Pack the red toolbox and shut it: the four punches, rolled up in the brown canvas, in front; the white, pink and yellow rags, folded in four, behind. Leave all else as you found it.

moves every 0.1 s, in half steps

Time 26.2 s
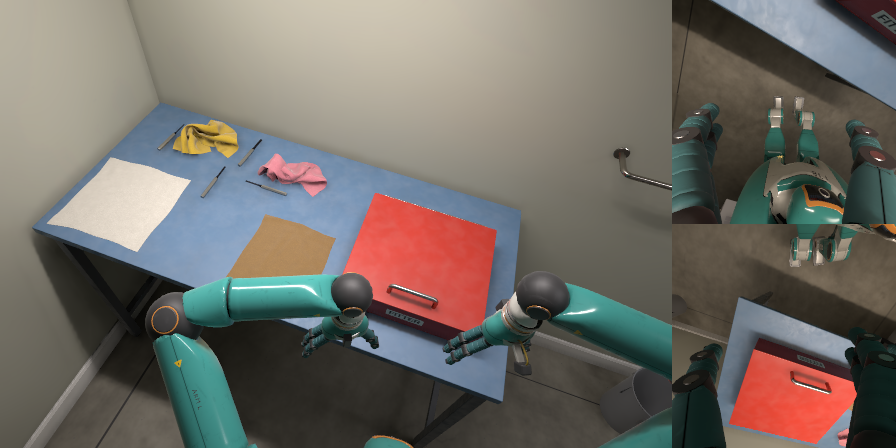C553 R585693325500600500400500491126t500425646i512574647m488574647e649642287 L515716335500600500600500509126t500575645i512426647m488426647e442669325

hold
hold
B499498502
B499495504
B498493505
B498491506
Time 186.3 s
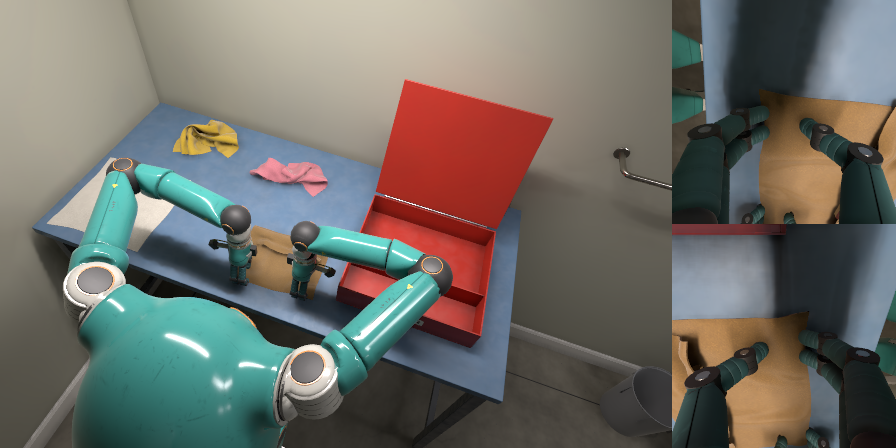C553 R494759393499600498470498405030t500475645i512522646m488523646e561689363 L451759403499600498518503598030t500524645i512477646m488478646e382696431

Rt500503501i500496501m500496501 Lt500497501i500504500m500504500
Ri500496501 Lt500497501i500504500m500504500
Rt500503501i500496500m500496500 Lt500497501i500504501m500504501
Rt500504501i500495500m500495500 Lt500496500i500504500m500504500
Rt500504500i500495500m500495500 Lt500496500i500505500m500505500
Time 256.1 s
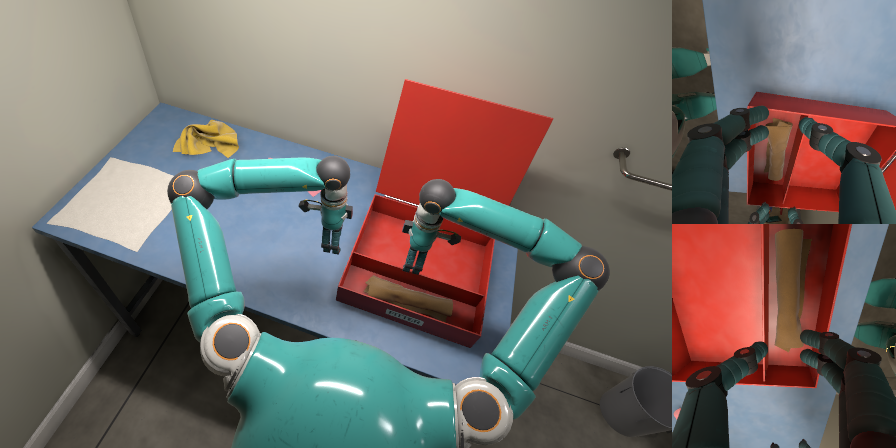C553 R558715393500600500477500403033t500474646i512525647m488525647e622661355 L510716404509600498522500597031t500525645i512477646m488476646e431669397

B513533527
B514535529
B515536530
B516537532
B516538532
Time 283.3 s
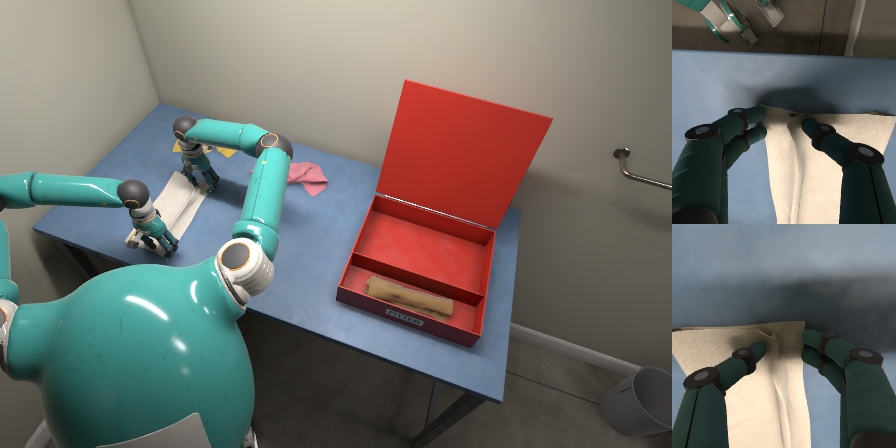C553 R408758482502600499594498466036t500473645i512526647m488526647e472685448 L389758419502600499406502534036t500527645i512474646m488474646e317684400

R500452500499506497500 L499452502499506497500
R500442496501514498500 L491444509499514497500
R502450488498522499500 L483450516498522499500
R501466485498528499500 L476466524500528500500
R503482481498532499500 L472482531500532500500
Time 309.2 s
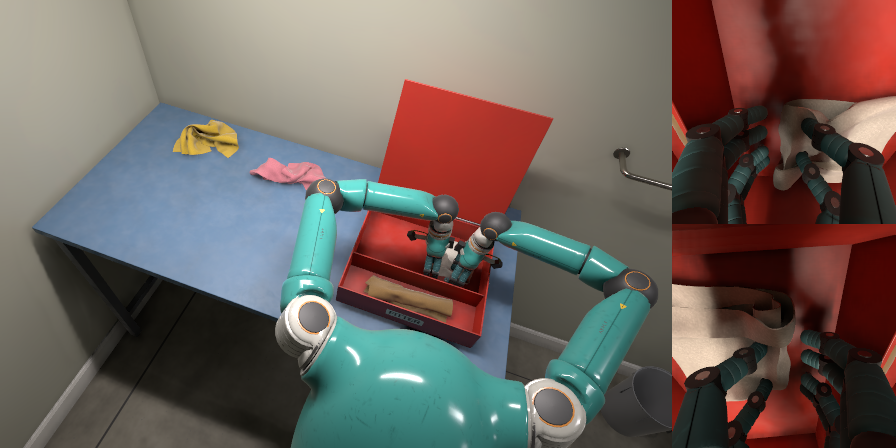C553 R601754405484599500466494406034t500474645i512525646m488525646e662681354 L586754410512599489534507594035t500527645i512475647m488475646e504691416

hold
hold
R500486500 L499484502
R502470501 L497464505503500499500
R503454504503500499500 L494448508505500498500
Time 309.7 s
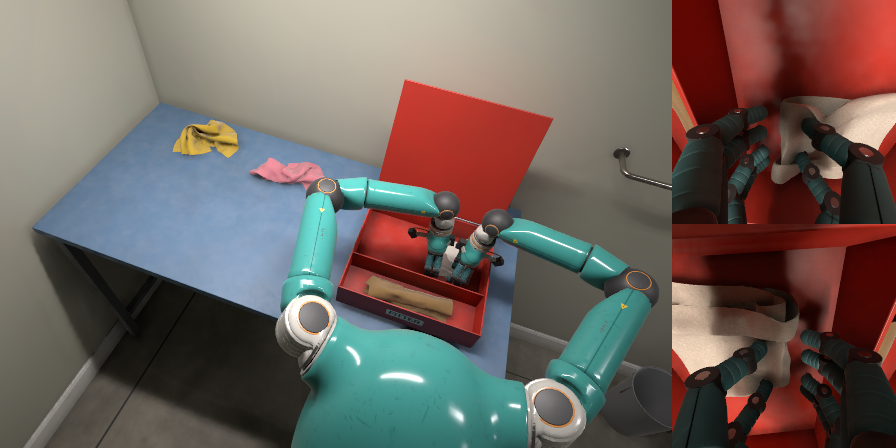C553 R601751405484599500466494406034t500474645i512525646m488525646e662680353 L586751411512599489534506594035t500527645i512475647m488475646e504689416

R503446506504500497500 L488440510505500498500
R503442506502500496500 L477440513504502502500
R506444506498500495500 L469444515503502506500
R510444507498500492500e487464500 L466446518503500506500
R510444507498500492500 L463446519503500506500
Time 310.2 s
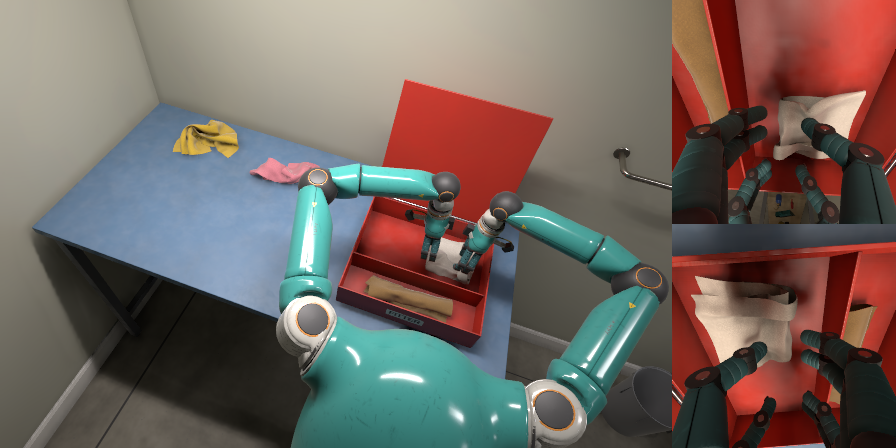C553 R603736407488599500465496406034t500474645i512525646m488525646e661672352 L579735414509599493535504594035t500527645i512475647m488475646e499680415

R510442507498500492500 L460446520502500508500
R508446506497500494500 L464452517501500507500
R508454506498500495500 L472460514502500505500
R505470503497500496500 L482474508
R502486501 L491486504501500503500
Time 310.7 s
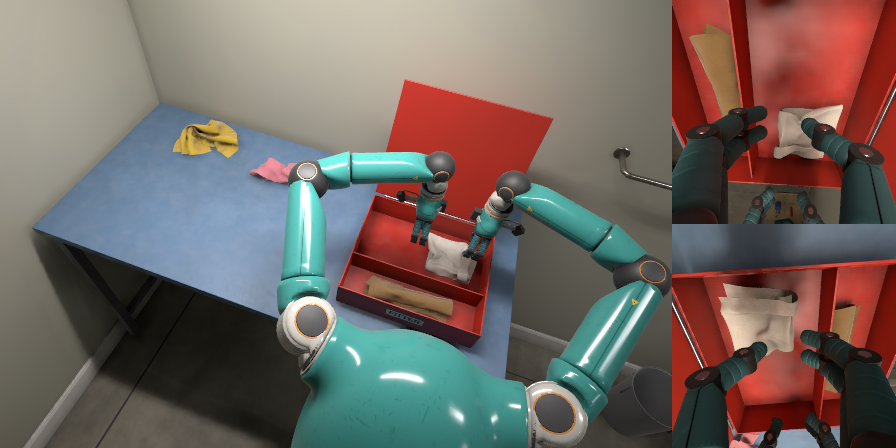C553 R605723408493600498465496406034t500474645i512525646m488525646e658666353 L571723418505600494534504594035t500527645i512475647m488475646e494674414

R502496501
hold
hold
R501512498501500498500t500504500i500496500m500496500
R502524496t500512500i500488500m500489500
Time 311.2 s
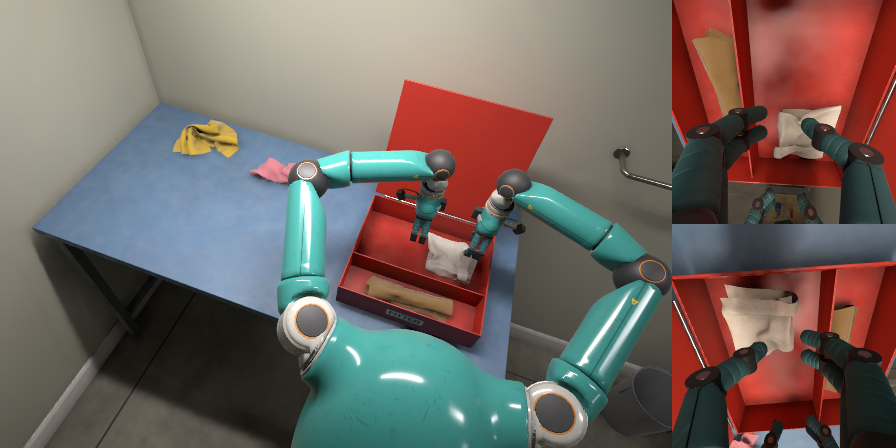C553 R605723408494600498465496406033t500475645i512524646m488525646e657666353 L570723419504600495534504594035t500527645i512475647m488475646e494673414

R503536495499500497500t500512500m500489500
R503542495t500508500i500493500
R503544495499498497500t500504498i500497499m500496499
R503544495500500496500t500503500i500497500m500497500
R502544492500500496500t500503499i500497499m500498499
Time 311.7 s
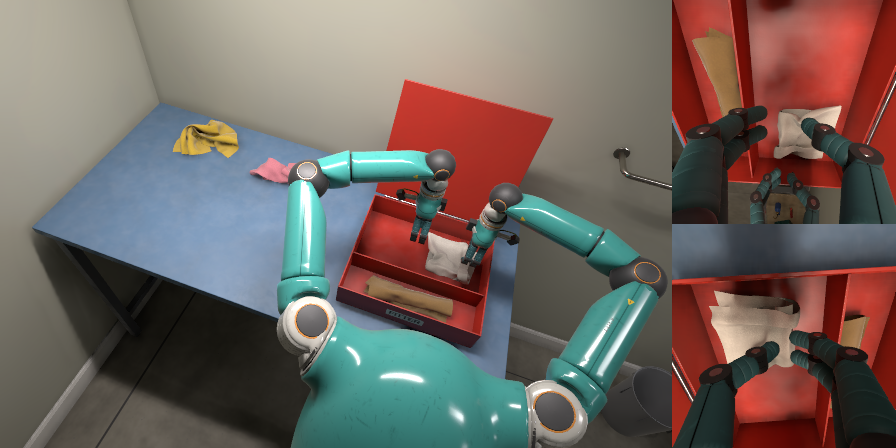C553 R606734407497600497465496406009t500487645i512513646m488514646e659670354 L570723419504600495534504594035t500527645i512475647m488475646e494673414

R504544493t500508497i500494498m500494498
R504544493499500497500t500501500i500499500m500499500
R503544495t500504499i500497499m500497499e500510504
R502546496t500497502i500501501m500500501 Le498496499
R504542497t500501500i500499500m500499500
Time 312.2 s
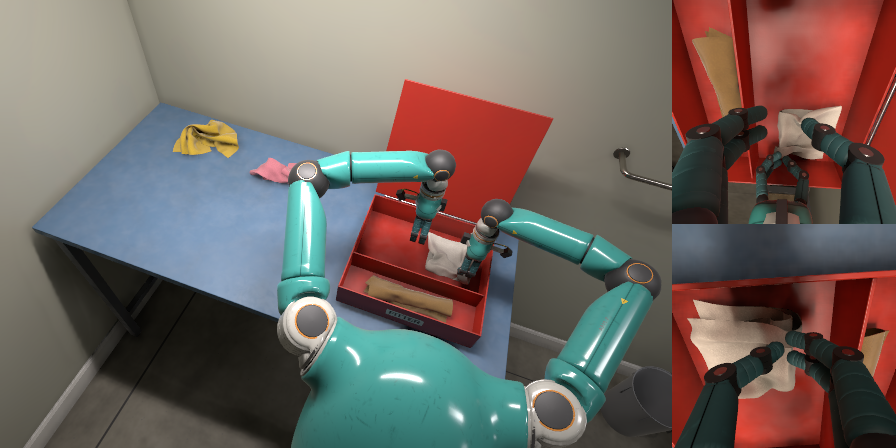C553 R607747405499600497465497406001t500492644i512509645m488510645e659674355 L570723419504600494534504594035t500527645i512475647m488475646e494674414

R504538497t500497501i500501501m500501501
R502538496t500497501
R501530498i500501501
R501522498t500499501
R501512498m500500501
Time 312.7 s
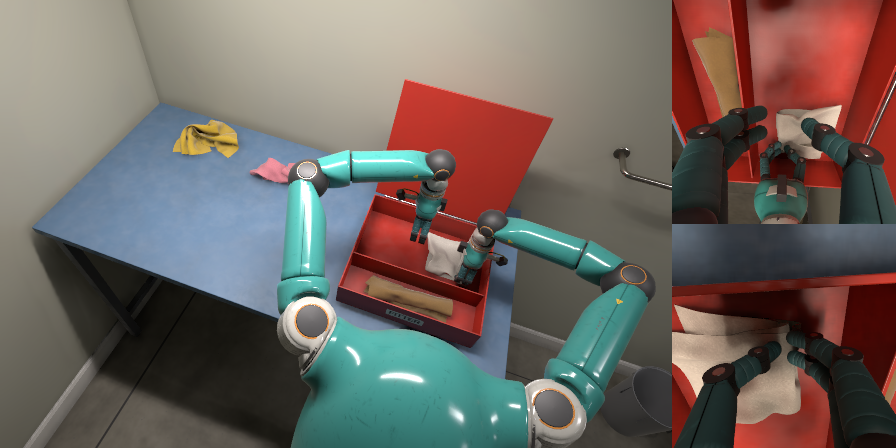C553 R608755404499600497466497406005t500489645i512511647m488510646e660678356 L570723419504600495534504594035t500527645i512475647m488475646e494673414

hold
hold
Rt500499501m500501501
R500500500t500494501i500504500m500506501
R502484501t500484500i500512500m500516500
R502462501t500479499i500514500m500521500
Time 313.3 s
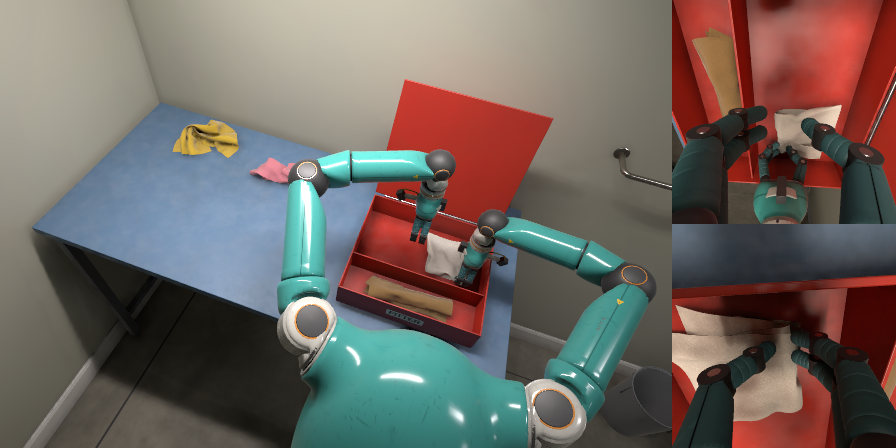C553 R608753404499600497466497406022t500479646i512517647m488519647e660678355 L570723419504600495534504594035t500527645i512475647m488475646e494673414

R499440502t500486499i500511500
R496428503t500497500m500505500
R491424504m500499500
R488424505t500503500m500497500
R486426506
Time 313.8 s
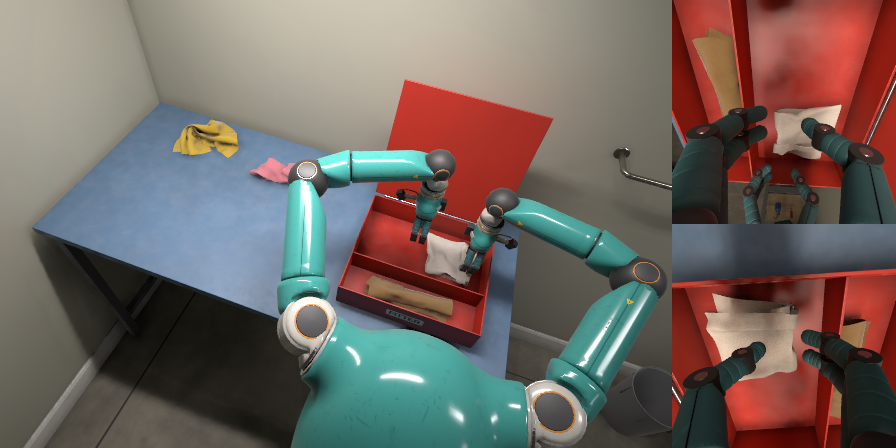C553 R606734405499600497465497406037t500472645i512526647m488527647e659670354 L570723419504600495534504594035t500527645i512475647m488475646e494673414

R485430508t500501500
R486442506m500499500
R489462503
R495480502
hold
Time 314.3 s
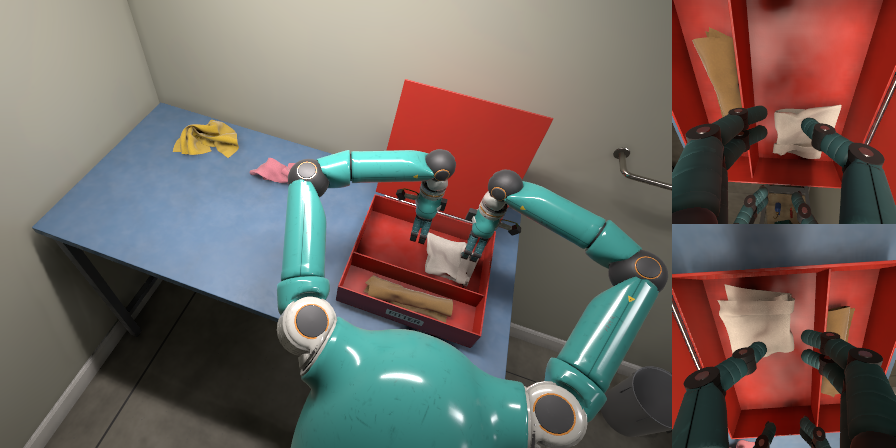C553 R603722406499600497466497406036t500473645i512526647m488526647e655664354 L570723419504600495534504594035t500527645i512475647m488475646e494673414

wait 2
B500501500
B500503500
B500505500
B500507500
B500510500
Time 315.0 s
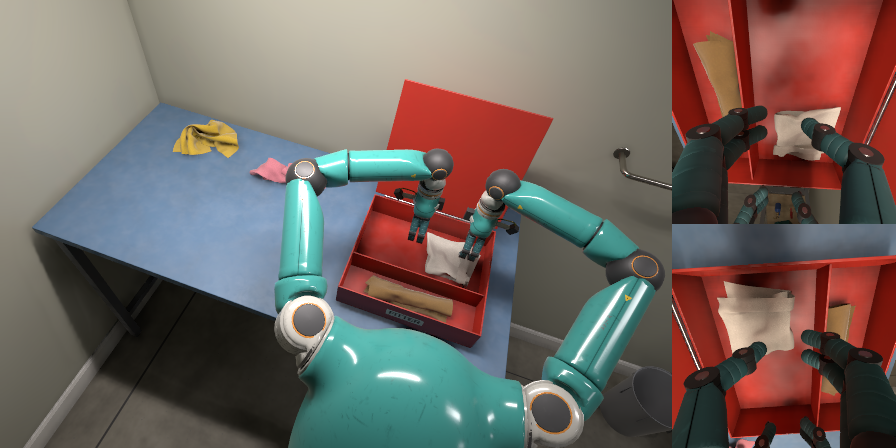C553 R601723407499600497466497406036t500473645i512526647m488526647e653664355 L568723419504600495534504594035t500527645i512475647m488475646e492673414

B500512500
B500515500
B500517500
B501519499
B501521499
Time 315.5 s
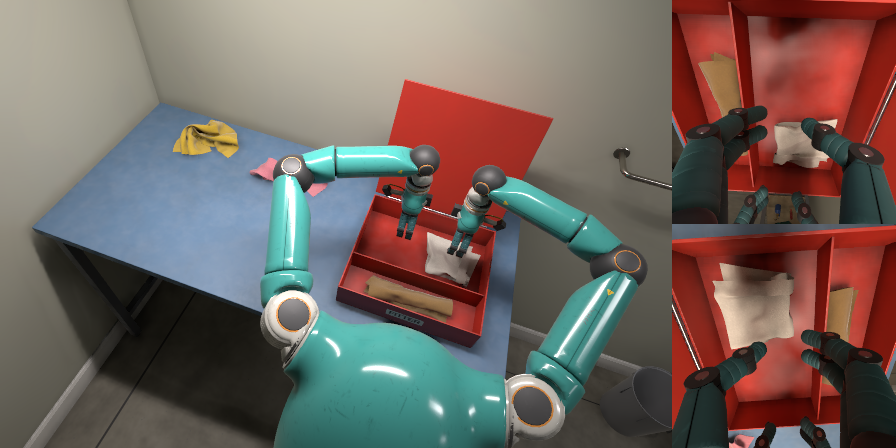C553 R593723410499600497465497406036t500473645i512526647m488526647e646664358 L561723422504600495534504594035t500527645i512475647m488475646e485673417

B500524500
B500526500
B500528500
B500529499
B500531499
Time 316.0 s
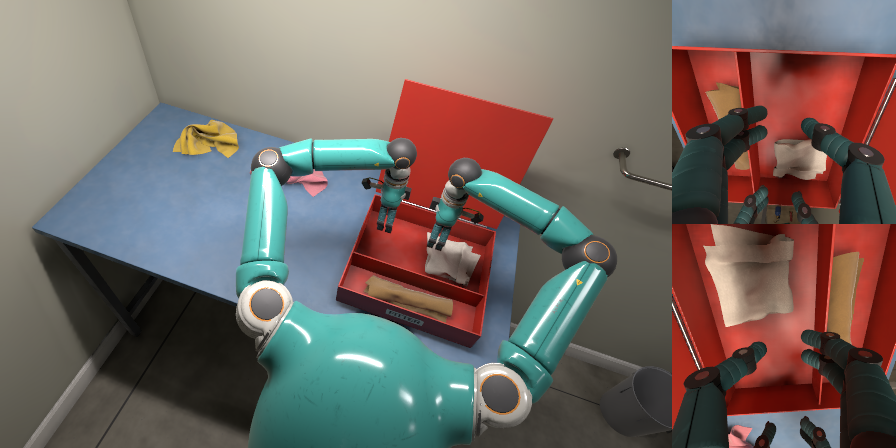C553 R580723415499600497465497406036t500473645i512526647m488526647e632664362 L547723427504600495535504594035t500527645i512475647m488475646e471673422

B501532500
B501534500
B501535499
B500536499
B500537500
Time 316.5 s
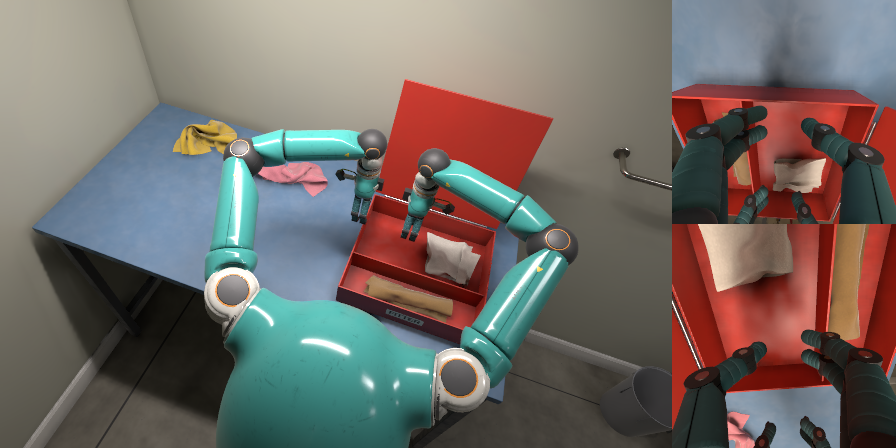C553 R563723421499600497465497406036t500473645i512526647m488526647e615664369 L530723434504600495535504594035t500527645i512475647m488475646e454673429

B500538500
B501539499
B501540499
B501540500
B500540500
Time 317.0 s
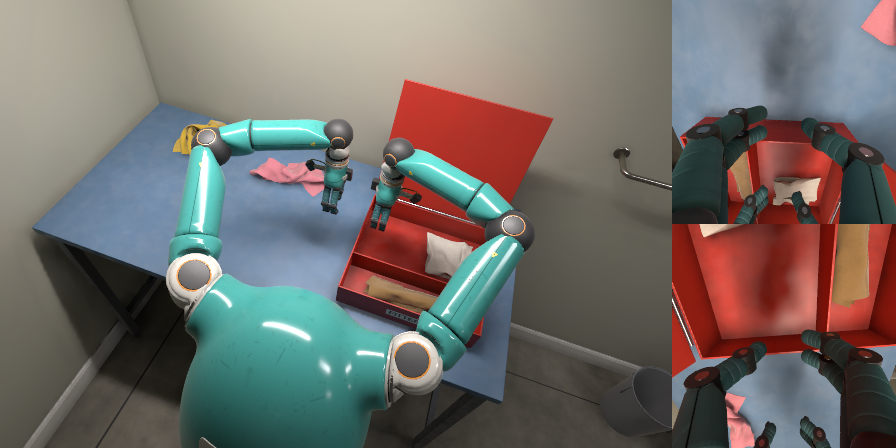C553 R543723429499600497465497406036t500473645i512526647m488526647e595664376 L510723441504600495535504594035t500527645i512475647m488475646e434673437

B500540499
B500540499
B501540499
B501540500
B500539500
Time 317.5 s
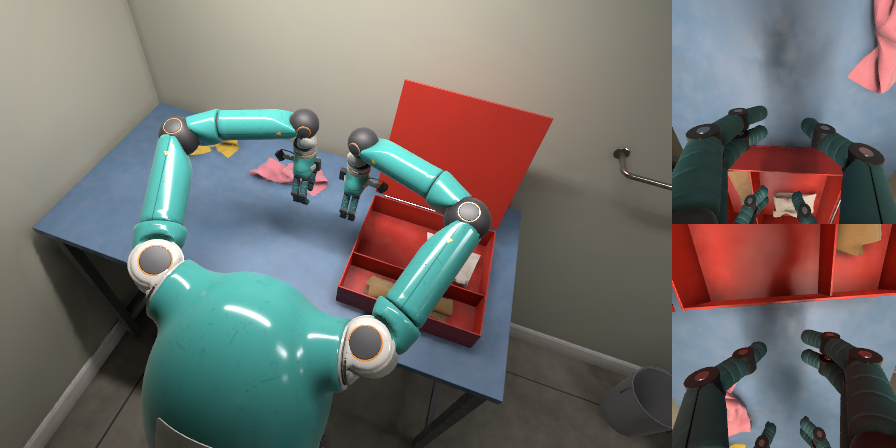C553 R523723436499600497465497406036t500473645i512526647m488526647e575664383 L490723449504600495535504594035t500527645i512475647m488475646e414673444

B500538499
B501537499
B501536500
B500535500
B500533499
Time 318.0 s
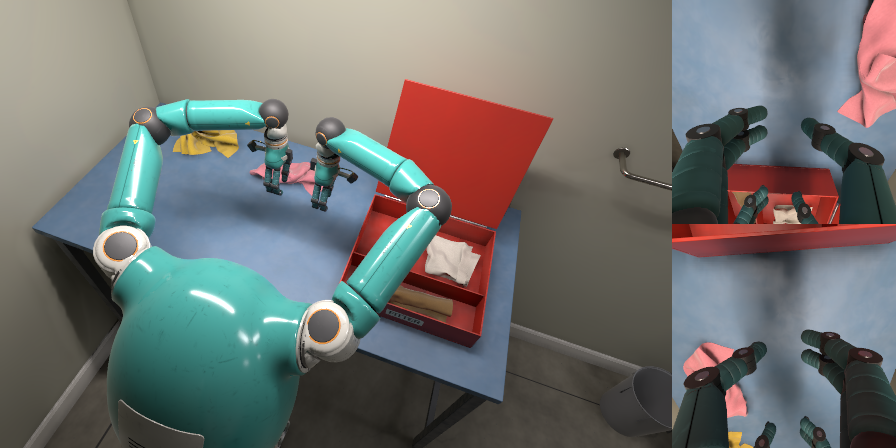C553 R504723444499600497465497407036t500473645i512526647m488526647e556664390 L471723456504600495535504593035t500527645i512475647m488475646e395673451

B500532499
B501531500
B501530500
B500527499
B500525499
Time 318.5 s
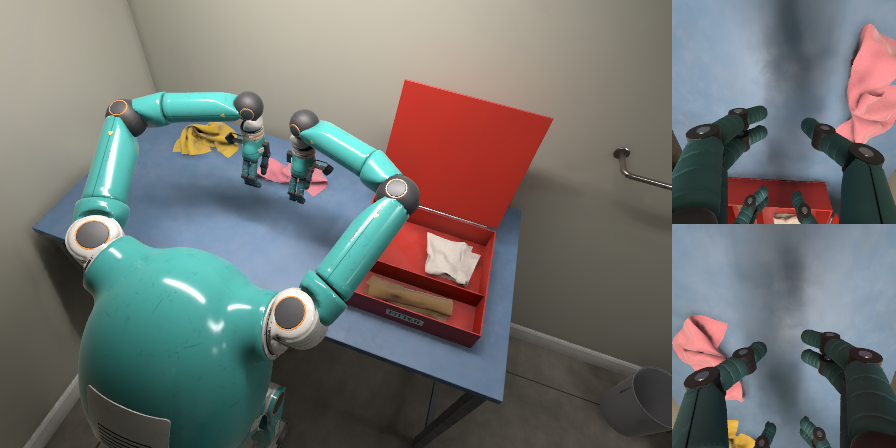C553 R489723449499600497464497407036t500473645i512526647m488526647e540664396 L456723462504600494536504593035t500527645i512475647m488475646e380673457

B500523500
B500521500
B500519500
L500500500 B501517500
B501515500
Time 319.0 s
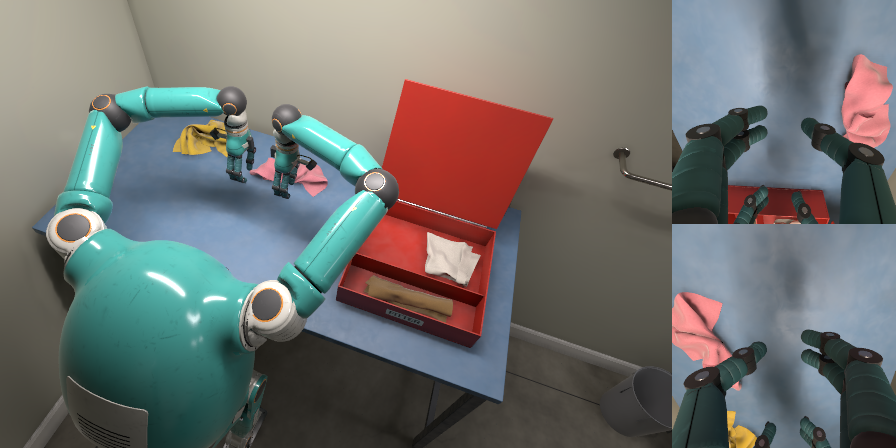C553 R479723453499600497464497407036t500473645i512526647m488526647e530664400 L446723465504600495536504593035t500527645i512475647m488475646e370673461

B500512500
B500510500
B500507500
B500504499
hold
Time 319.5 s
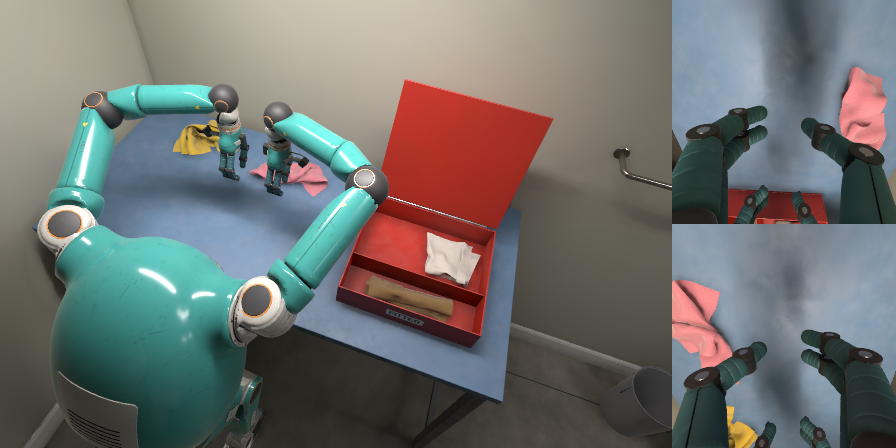C553 R474723455499600497464497407036t500473645i512526647m488526647e526664402 L441723467504600495536504593035t500527645i512475647m488475646e365673463

hold
hold
hold
hold
R511508513500496500500t500501500i500499500
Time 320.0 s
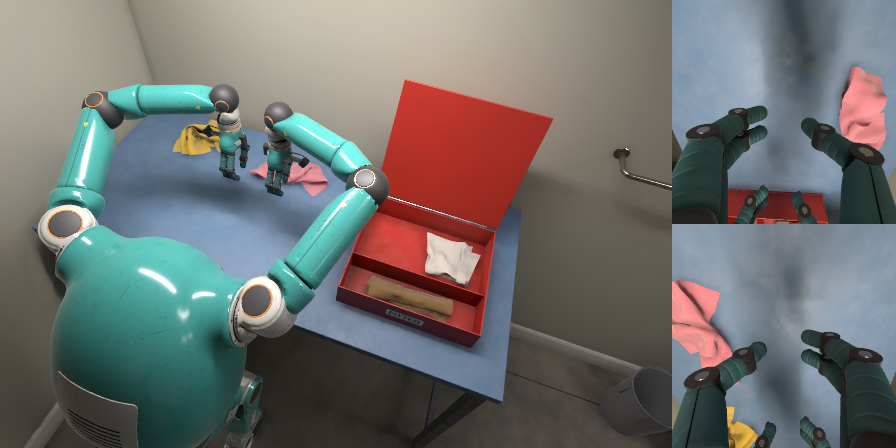C553 R475723455499600497465497407036t500473645i512526647m488526647e526664401 L442723467504600495536504593035t500527645i512475647m488475646e366673463

R523518528500492500500t500505499i500496499m500496499
R533526540500490500500t500503500i500497500m500497500
R538528548500486500500t500505499i500496499m500496499
R541532551500486500500t500500501i500499500m500499500
R541532551500486500500
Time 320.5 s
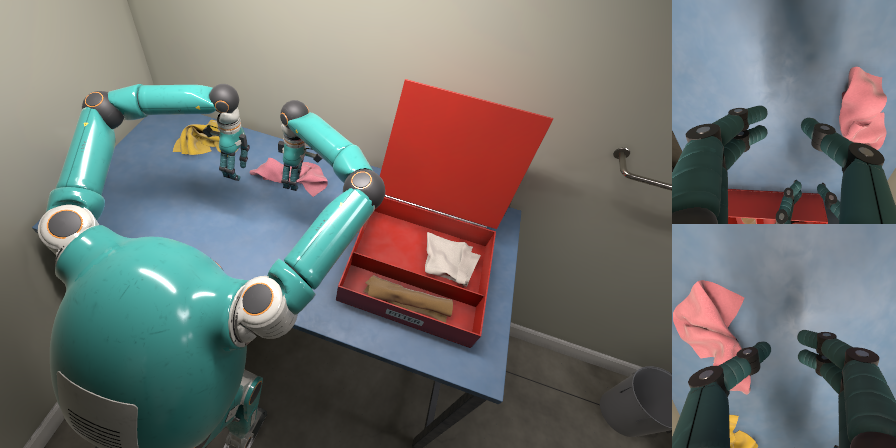C553 R485730467499600496475496403028t500477645i512522646m488522646e525670405 L442723467504600495536504593035t500527645i512475647m488475646e366673463

R539536550500486500500m500500501
R536538551501486498500
R533542549501486498500
R529546547502488501500
R527546544502490501500
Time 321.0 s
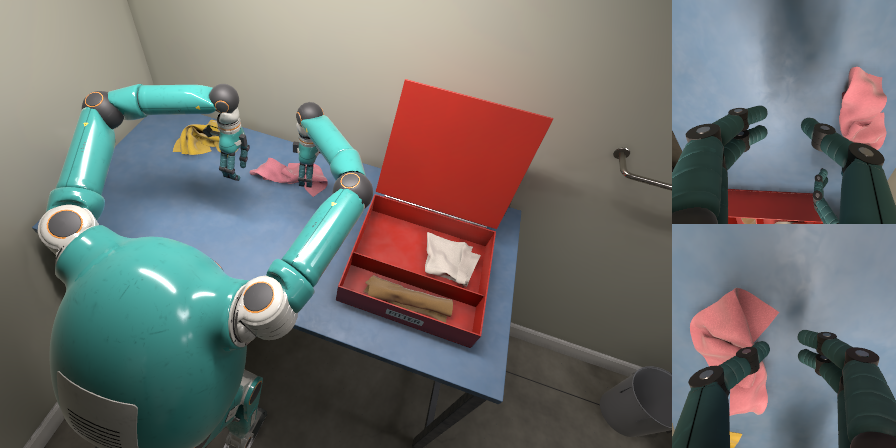C553 R494742480499600496488496401029t500476646i512522646m488522647e520679411 L442723467504600495536504593035t500527645i512475647m488475646e366673463

R521542536501490498500
R516534529501492498500
R511526522501494498500
R507514513
hold
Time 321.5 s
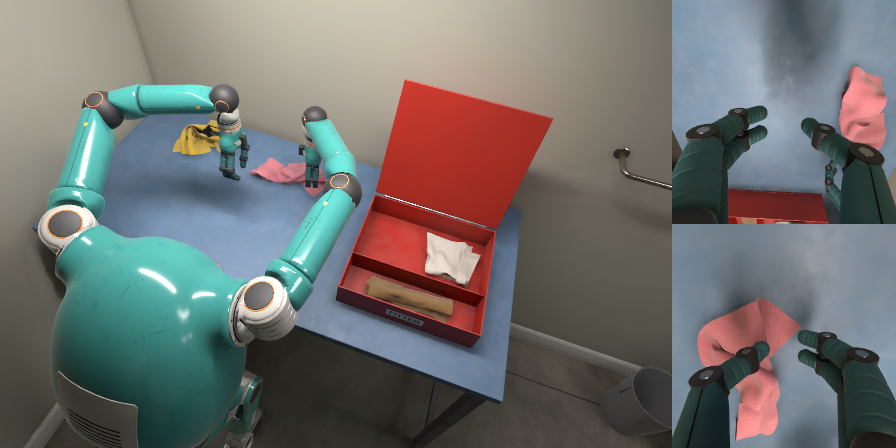C553 R497749486500600496493496400029t500476646i512522646m488522647e514685415 L442723467504600495536504593035t500527645i512475647m488475646e366673463

R500500500502500501500
hold
hold
R500502500500510500500t500498500i500503501m500503500
R502506501500518500500
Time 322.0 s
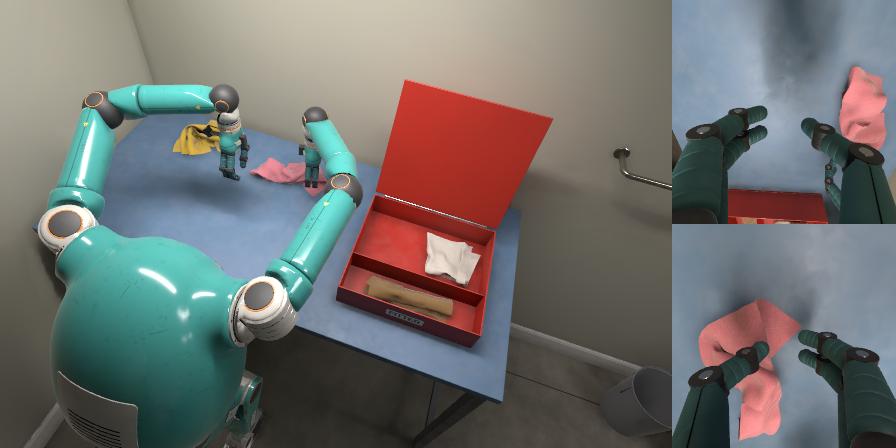C553 R497749486500600497488497401031t500475646i512523647m488524647e515685415 L442723467504600495536504593035t500527645i512475647m488475646e366673463

R504508500500526500500
R506508501500534500500i500501500
R506508501500536500500
R504510502500536500500
R504510502500536500500
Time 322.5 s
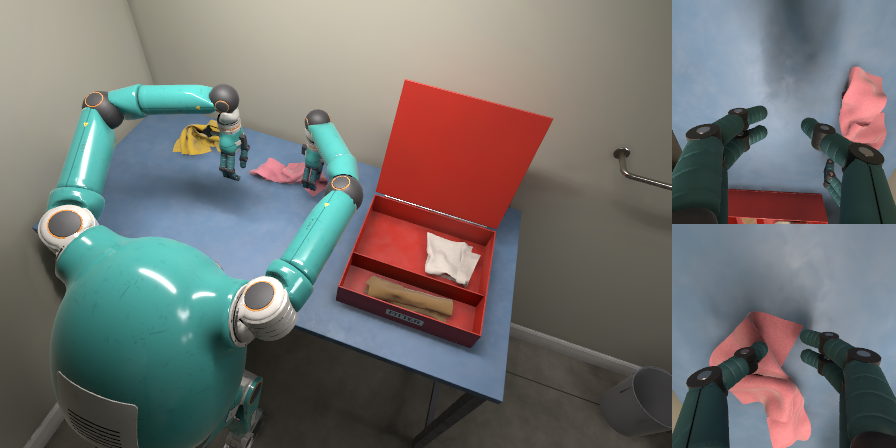C553 R499752486499600497458497409034t500474646i512525647m488525647e515686415 L442723467504600495536504593035t500527645i512475647m488475646e366673463

R505508503500534500500
R506508501500534500500
R504510500500536500500
R504508500500532500500
R504508502500528500500
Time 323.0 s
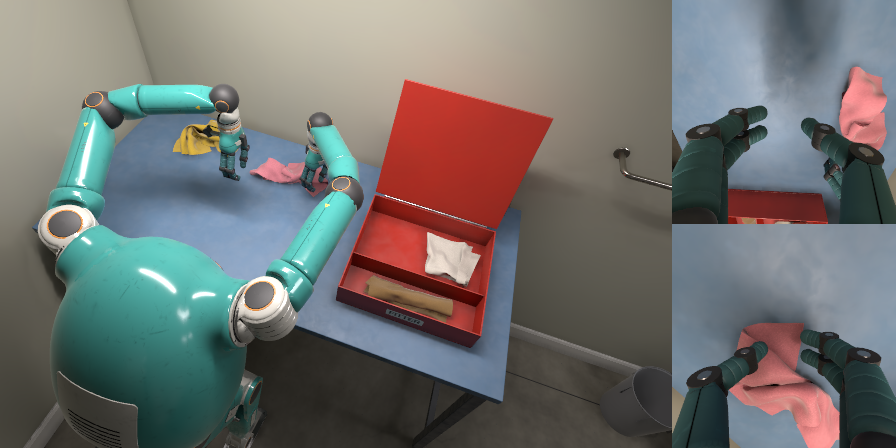C553 R500754486498600498432497426034t500474646i512525647m488525647e516687415 L442723467504600495536504593035t500527645i512475647m488475646e366673463

R504506502500524500500
R502506501500518500500
R503502499500510500500
hold
hold
hold
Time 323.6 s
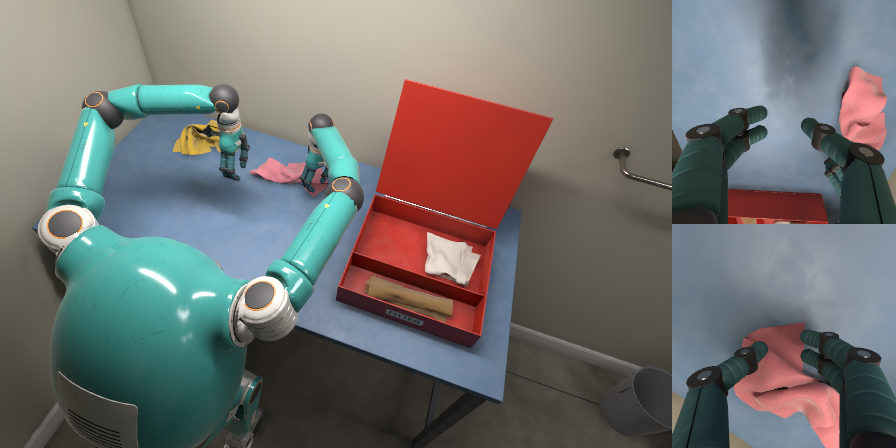C553 R501755486498600498424497435034t500474646i512525647m488525647e516688415 L442723467504600495536504593035t500527645i512475647m488475646e366673463

R499512502
R499522502
R500528500499498502500
R499526502
R498518499
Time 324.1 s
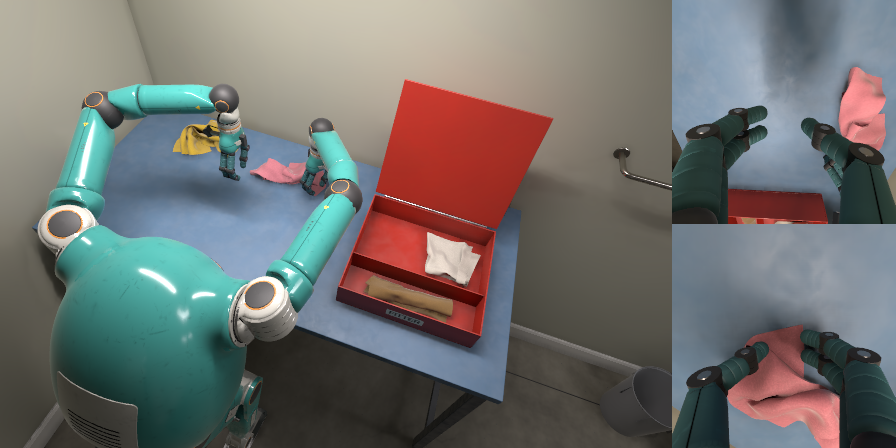C553 R501759487497600498425497434032t500476645i512525647m488525647e515690415 L442722467504600495536504593035t500527645i512475647m488475646e366673463

R498514499500500500500t500498500
hold
R499512497
Rt500497501
hold
Rt500501502i500495500m500495500
